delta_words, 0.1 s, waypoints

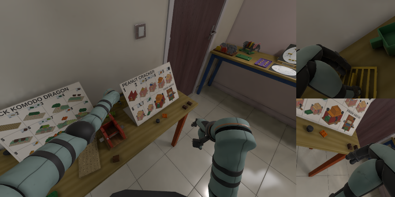R 200 446 232, 0 100 -3, 4 3 100, 81, tips 13 -10 103, 18 89 104, 3 90 105. L -217 615 589, 24 95 19, 62 0 -78, 33, tips 12 -17 105, 18 -62 105, 3 -62 105. Base. Head 2 40. Camera 1417, 0 70 71, 100 0 0

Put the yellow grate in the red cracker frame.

R right 0 L down 4 near 1 tipaway 0 close 1t500500500i500500500m500501500 B500500500
